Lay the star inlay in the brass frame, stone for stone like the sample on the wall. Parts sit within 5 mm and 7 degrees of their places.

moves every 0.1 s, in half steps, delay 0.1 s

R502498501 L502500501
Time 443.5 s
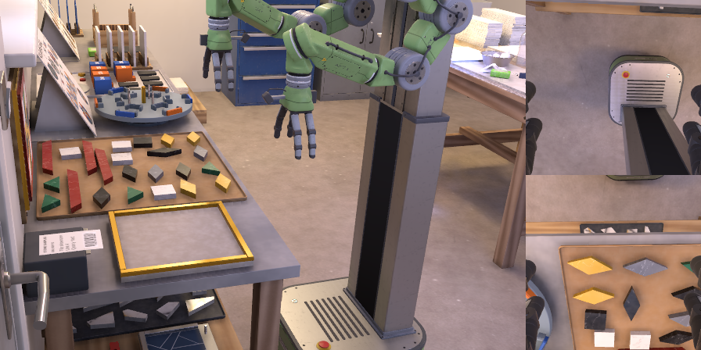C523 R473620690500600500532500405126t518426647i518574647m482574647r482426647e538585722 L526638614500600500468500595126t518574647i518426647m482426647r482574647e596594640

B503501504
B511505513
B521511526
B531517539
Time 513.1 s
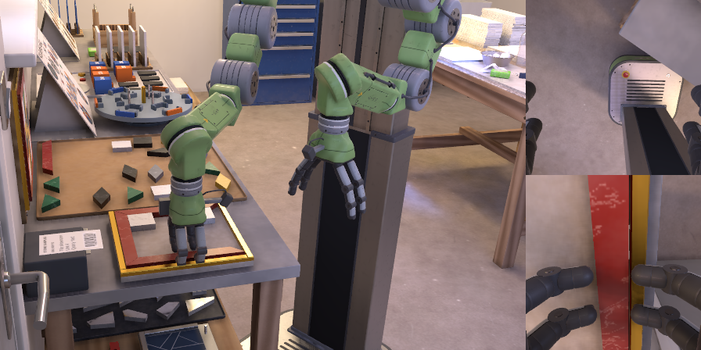C523 R469666518500600502529502404028t518478631i518521630m482522631r482478631e489594591 L539638535500600500425500566126t518574647i518426647m482426647r482574647e586593593

R498480507500502500500
R495476520500504500500
R491478537500508500500t500498500i500503500m500503500r500498500
R484486560500516500500t500492500i500509500m500508500r500492500
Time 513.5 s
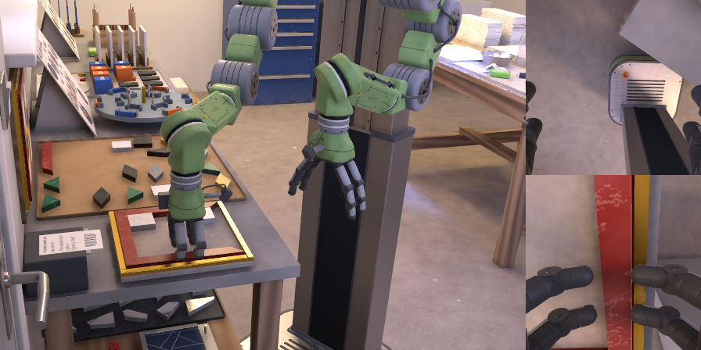C523 R469663519500600501528501404027t518478631i518521630m482522631r482478631e489595593 L539638535500600500425500566126t518574647i518426647m482426647r482574647e586593593

R477494580500520500500t500489501i500511502m500511501r500489501
R472500598500524500500t500492501r500491501
R470500609500528500500m500505501
R469500613500530500500i500502500
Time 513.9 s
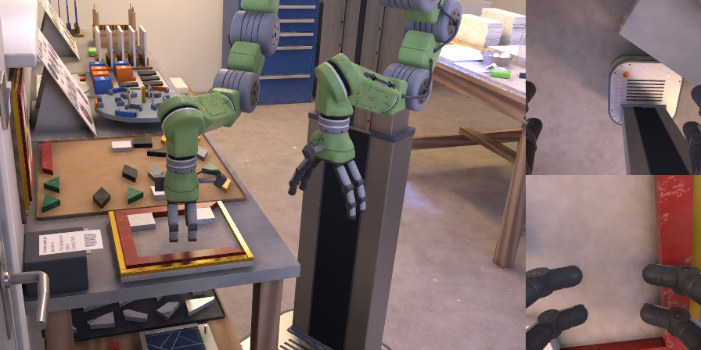C523 R464661535500600501514501401047t518468632i518531632m482531631r482469632e490605607 L539638535500600500425500566126t518574647i518426647m482426647r482574647e586593593

R469500613502530500500
R469500611502528500500
R469502611502528501500
R469502613502530501500
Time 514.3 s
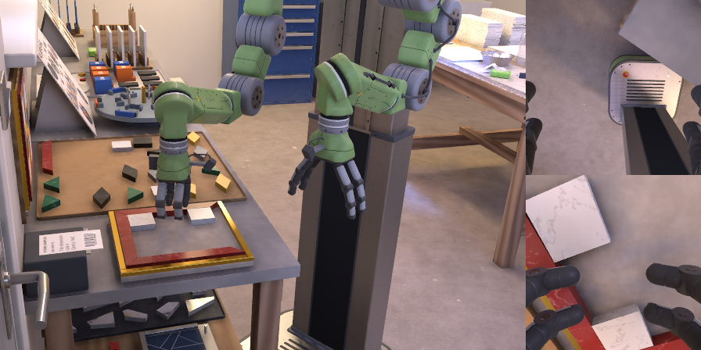C523 R458661558500600500493500400049t518467632i518533632m482533632r482467632e492612626 L539638535500600500425500566126t518574647i518426647m482426647r482574647e586593593

R469502613500530500500
R469502611500530500500
R468502607502528501500
R473510596502524501500
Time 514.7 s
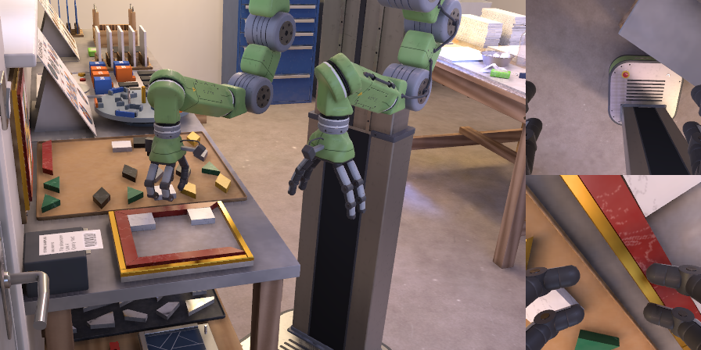C523 R451661582500600499471499404050t518467632i518533632m482533632r482467632e498615641 L539638535500600500425500566126t518574647i518426647m482426647r482574647e586593593

R479518580502520500500
R485520555502514500500
R492516533502510500500
R496508517
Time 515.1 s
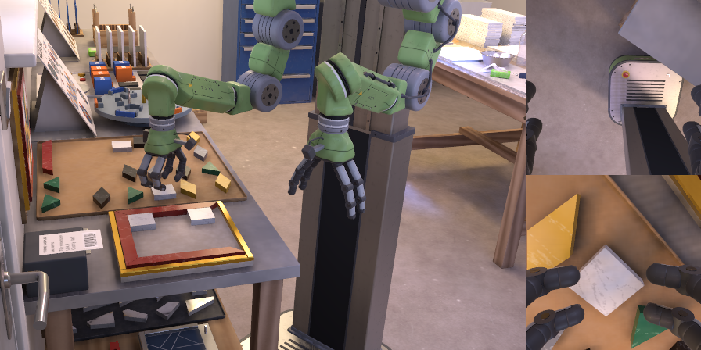C523 R446664598501600499458499409050t518467632i518533632m482533632r482467632e503615648 L539638535500600500425500566126t518574647i518426647m482426647r482574647e586593593

R500502506
R500500502500500502500
hold
hold
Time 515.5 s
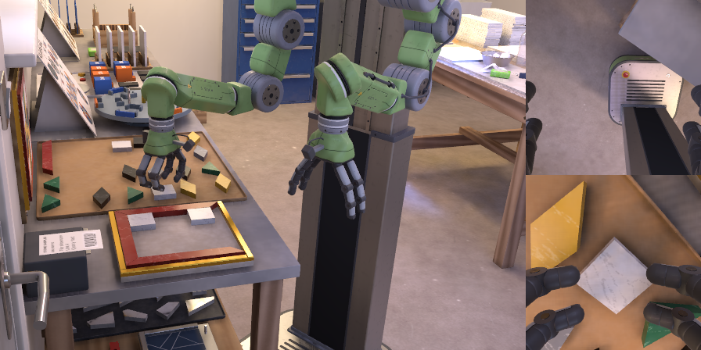C523 R446665600500600500456500410050t518467632i518533632m482533632r482467632e504615649 L539638535500600500425500566126t518574647i518426647m482426647r482574647e586593593

hold
hold
R500500500
R500500498
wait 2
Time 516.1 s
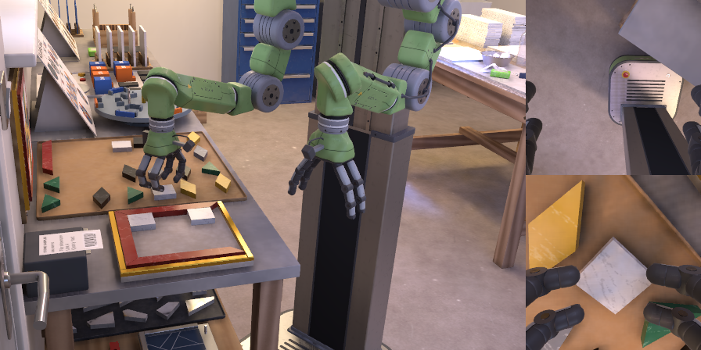C523 R445665600500600500456500410050t518467632i518533632m482533632r482467632e504616649 L539638535500600500425500566126t518574647i518426647m482426647r482574647e586593593

hold
R502508500
R504514499
R504516499
R502516500
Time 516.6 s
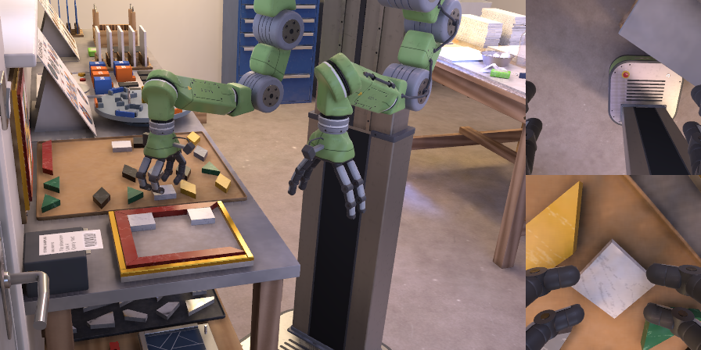C523 R446667600500600500456500410050t518467632i518533632m482533632r482467632e504616649 L539638535500600500425500566126t518574647i518426647m482426647r482574647e586593593

R502512500
hold
R500500502
Rt500503499i500497499m500497499r500503499
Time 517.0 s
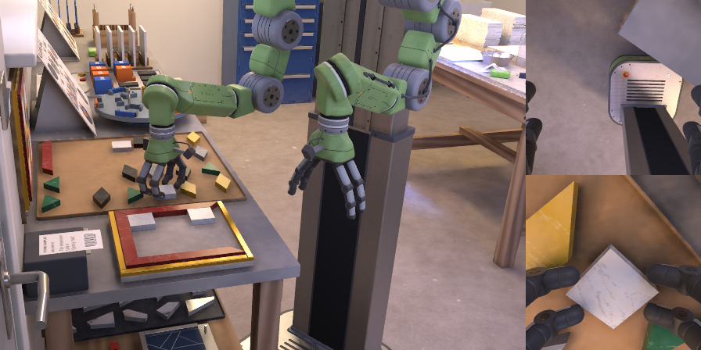C523 R446669599500600500456500410050t518467632i518533632m482533632r482467632e504616649 L539638535500600500425500566126t518574647i518426647m482426647r482574647e586593593

Rt500505499i500495499m500495499r500505499
hold
Rt500498500i500496499m500496499
Ri500495499m500499499r500506499
Rt500504499i500498499m500498499r500503499
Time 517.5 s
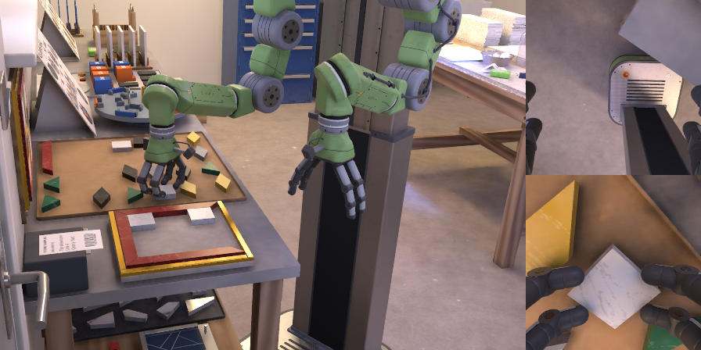C523 R446669600500600500456500410042t518471631i518529631m482529631r482471631e504616649 L539638535500600500425500566126t518574647i518426647m482426647r482574647e586593593

Rt500509497i500493497m500493497r500508497
Rt500512496i500488495m500488496r500513495
R502498501t500512496i500485494m500485494r500514494
R502490501
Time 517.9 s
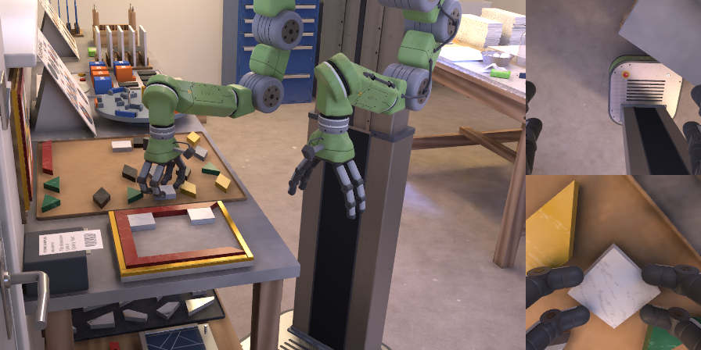C523 R446669600500600500456500410042t518471631i518529631m482529631r482472631e504616649 L539638535500600500425500566126t518574647i518426647m482426647r482574647e586593593

R502478500
R501462496
R501454489
R503458470
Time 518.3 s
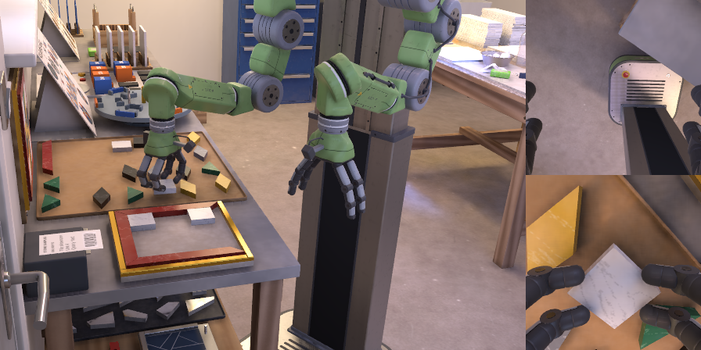C523 R446664599500600500456500410042t519471632i518529631m482529631r482472631e504616649 L539638535500600500425500566126t518574647i518426647m482426647r482574647e586593593

R504470450
R505484424
R507494405
R506498393
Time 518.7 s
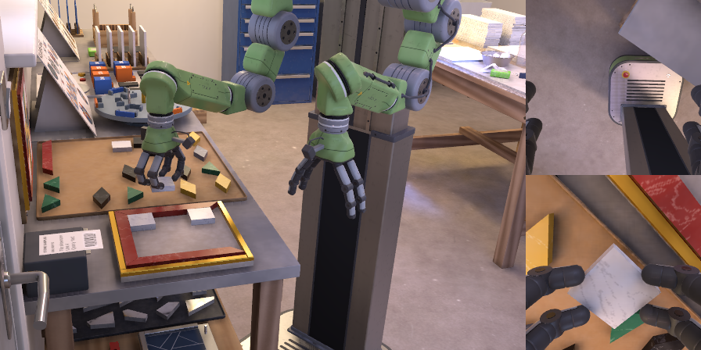C523 R447659586500600500456500410042t519471632i518529631m482529631r482472631e498614643 L539638535500600500425500566126t518574647i518426647m482426647r482574647e586593593

R507498389
R508498386498502500500
R509498388
R507498389
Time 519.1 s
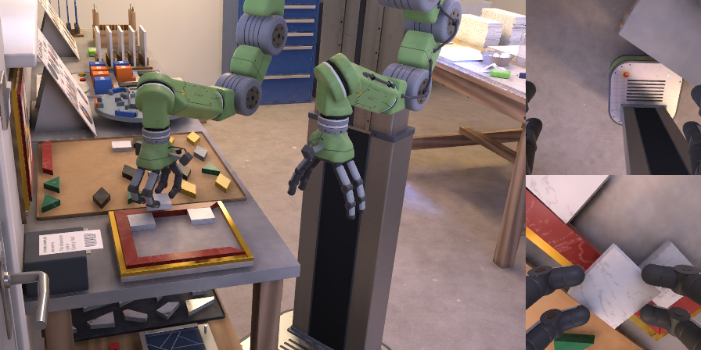C523 R448659562500600501455501411042t519471632i518529631m482529631r482472631e490612628 L539638535500600500425500566126t518574647i518426647m482426647r482574647e586593593

R507498389
R509496388
R508498393498502499500
R506500403
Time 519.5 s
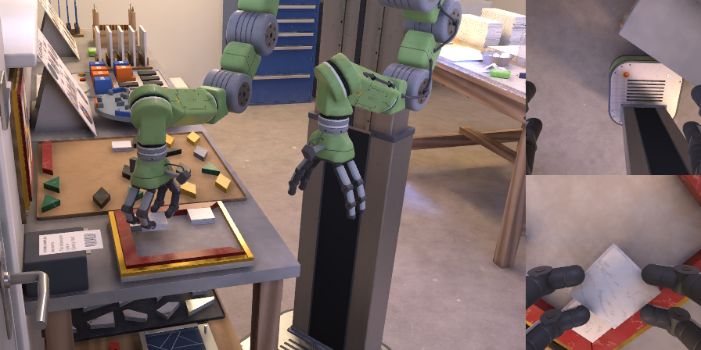C523 R449659538500600501455501411042t519471632i518529631m482529631r482472631e484605609 L539638535500600500425500566126t518574647i518426647m482426647r482574647e586593593

R505504422
R503508448496500501500
R501510471
R501506487
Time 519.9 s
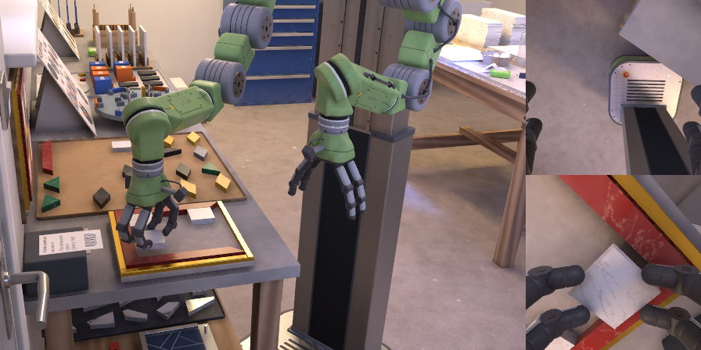C523 R450661523500600501454501411042t519471632i518529631m482529631r482472631e481595595 L539638535500600500425500566126t518574647i518426647m482426647r482574647e586593593

hold
hold
hold
hold
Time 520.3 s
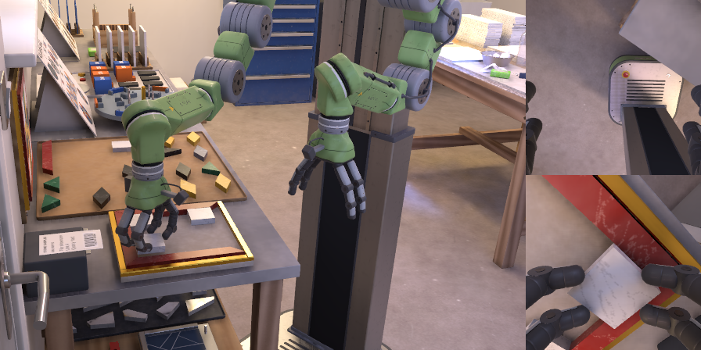C523 R450661522500600500454500411042t519471632i518529631m482529631r482472631e480594593 L539638535500600500425500566126t518574647i518426647m482426647r482574647e586593594

hold
R501502504500498498500
R501506504
R501510504500498498500
R501514504
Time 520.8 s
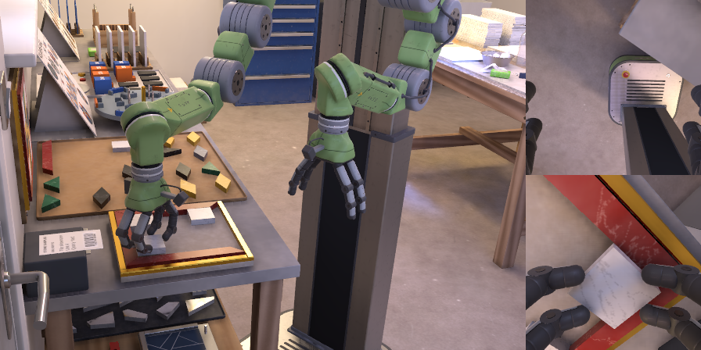C523 R450663522501600500455500411042t519471632i518529631m482529631r482472631e480594593 L539638535500600500425500566126t518574647i518426647m482426647r482574647e586593593

R501512504
R500508502t500509496i500489496m500489496r500510496
Rt500503499i500496499m500496499r500504499
R500500502t500499500i500501500m500501500r500499500
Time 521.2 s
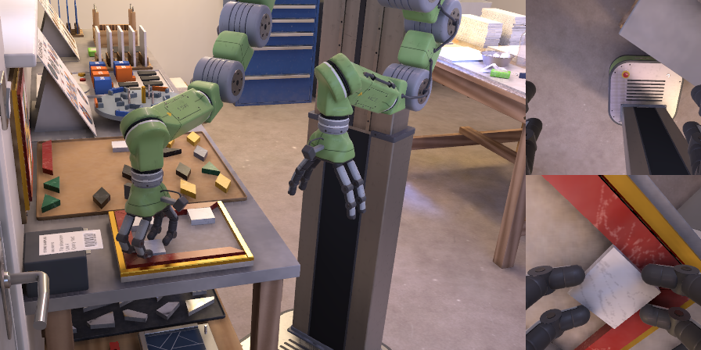C523 R450665522502600500455501411042t519471632i518529631m482529631r482472631e480594593 L539638535500600500425500566126t518574647i518426647m482426647r482574647e586593593

Rt500498500
Rt500497500i500503500m500503500r500497500
Rt500496500i500504501m500504502r500495500
Rt500498500i500503500m500502500r500496500
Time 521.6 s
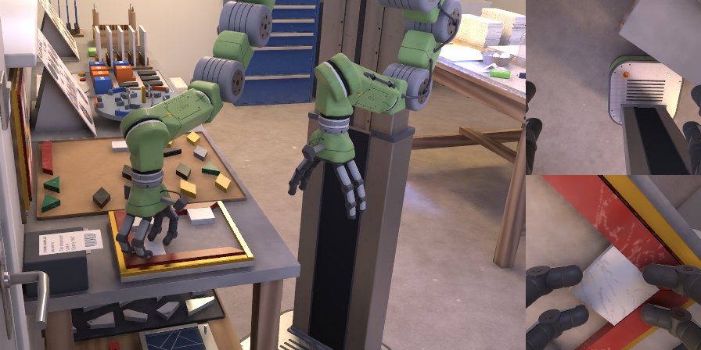C523 R450665522501600500455500411046t519469632i518531631m482531631r482471631e480594593 L539638535500600500425500566126t518574647i518426647m482426647r482574647e586593593

Rm500502500
Rm500501500
hold
Rm500501501
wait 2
R500490502
R500482506500498500500
